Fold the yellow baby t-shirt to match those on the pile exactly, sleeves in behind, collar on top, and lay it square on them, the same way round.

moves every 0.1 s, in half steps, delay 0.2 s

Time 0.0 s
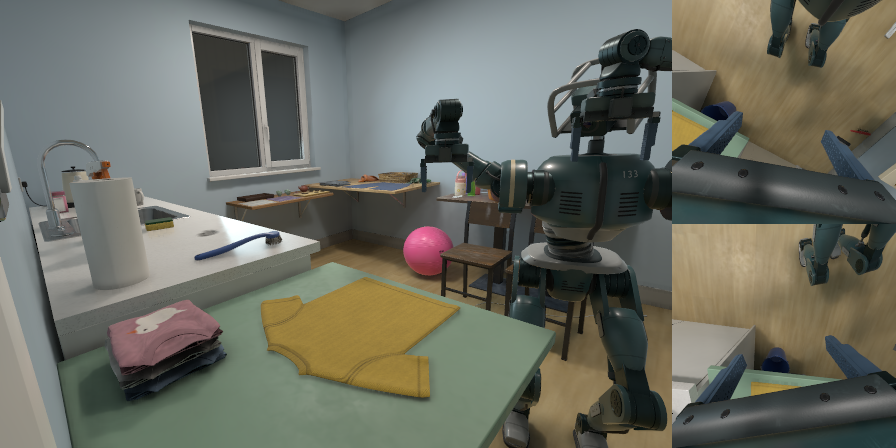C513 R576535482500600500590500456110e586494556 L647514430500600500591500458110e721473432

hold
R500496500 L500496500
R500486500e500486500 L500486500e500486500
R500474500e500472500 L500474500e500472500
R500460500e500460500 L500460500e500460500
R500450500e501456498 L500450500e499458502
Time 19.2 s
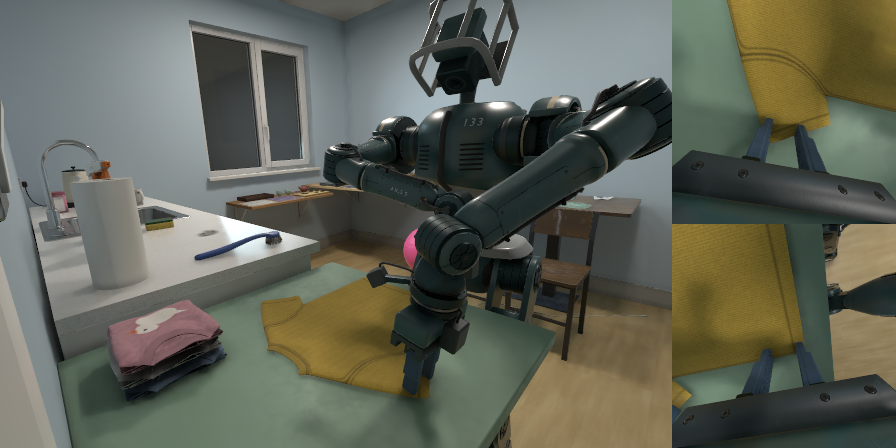C513 R555585402500600500572500570032e503510453 L526585352488598513572500569032e597496362

R500506500 L499510501
hold
R500506500503500500496 L500508500500500500497
R499506499
R499506499500500500492 L500508500500500500492
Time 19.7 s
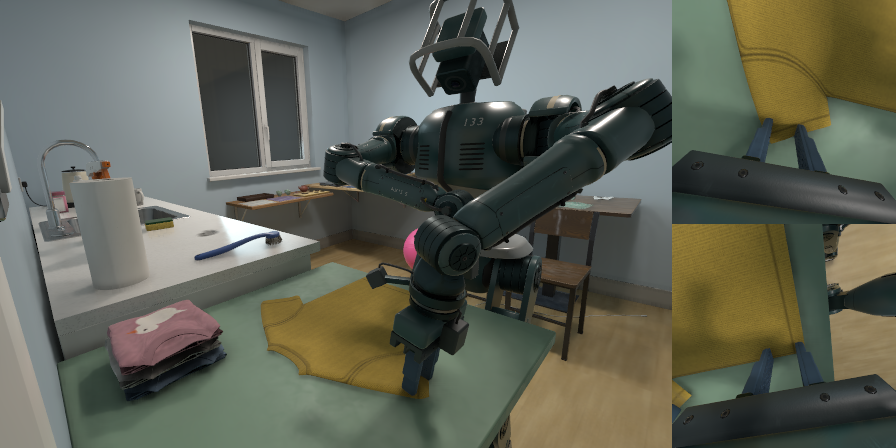C513 R555585402500600499572500569032e503510453 L526585352488599512572500570032e597496362

R497506497
R496506496500500500496 L500510500500500500490
R496506496 L500508500
R496506496500500500496 L500508500500500500496
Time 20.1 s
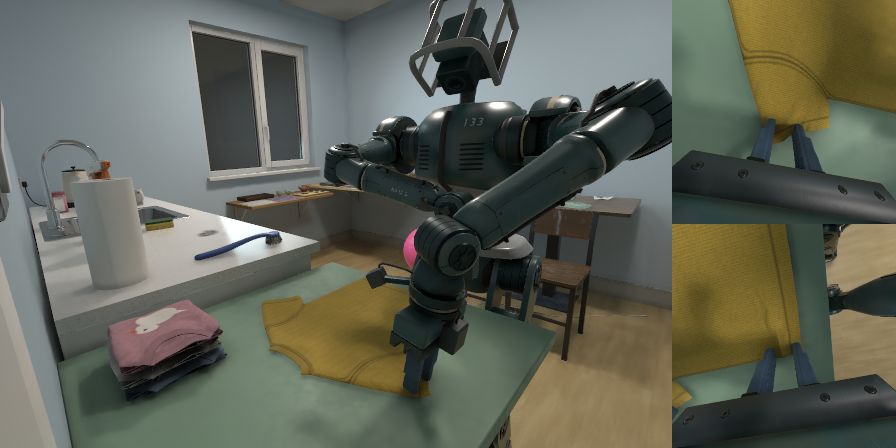C513 R555586402500600500572500570024e503510453 L526585353488599512572500570024e597496362

R494506494
R494506494500500500495 L500510500500500500496
hold
R497506497500500500497 L501508501500500500497
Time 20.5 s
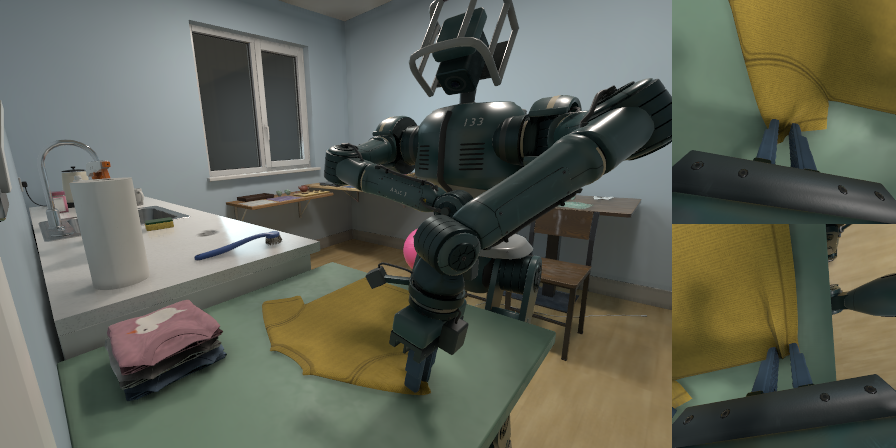C513 R554586401500600500572500570017e503510453 L526585353488599512572500570016e597496362

R496506496
R496506496500500500497 L500510500500500500497
R493506496
L501508499
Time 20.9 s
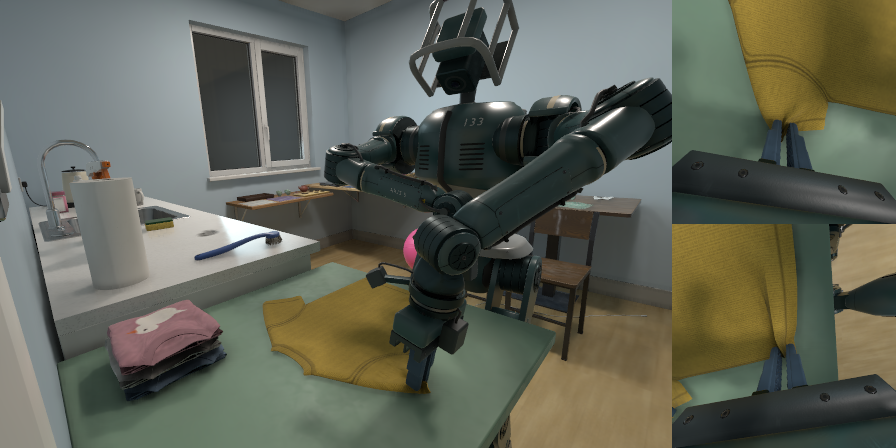C513 R554585401500600500572499570008e503510453 L526585353488599512572501570009e597496362

hold
R497508497
hold
L500510500
R499506499
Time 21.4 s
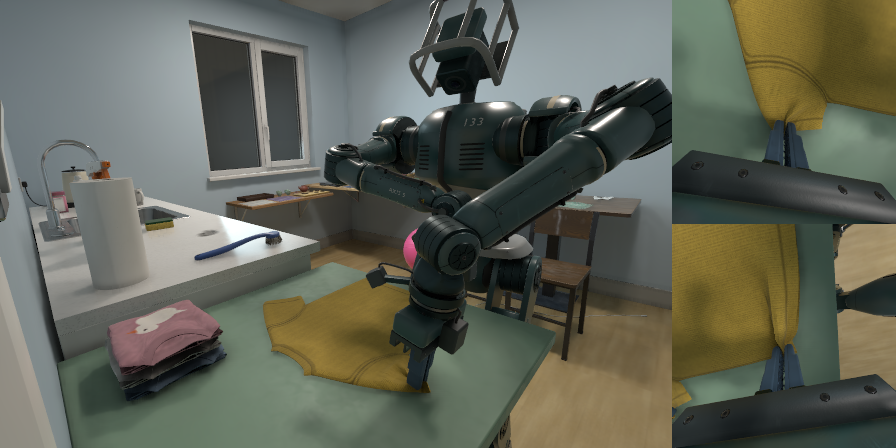C513 R553586400500600500572500570004e503510453 L526585353487599512572501570004e597496362

hold
hold
hold
L501508499
hold
hold
hold
L500510500
hold
hold
hold
R499508499 L501508499
hold
hold
R499506499 L500510500
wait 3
L503508500
hold
L501510499
hold
L500508500501500499500
hold
R499508499 L500510500
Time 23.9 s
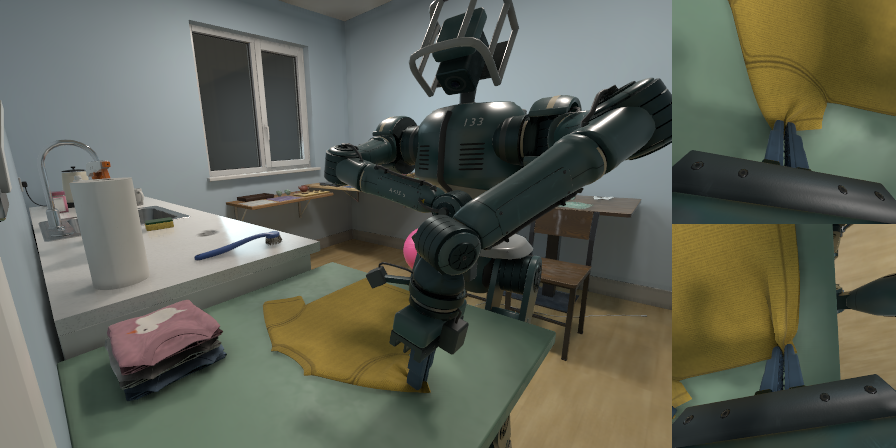C513 R553586400500600500572500570004e503510453 L526585353487599512572501570004e597496362

hold
R499506499
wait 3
L501508499
hold
hold
L500510500
hold
R497508497
hold
hold
R499506499
hold
hold
L503508500
hold
R499508499
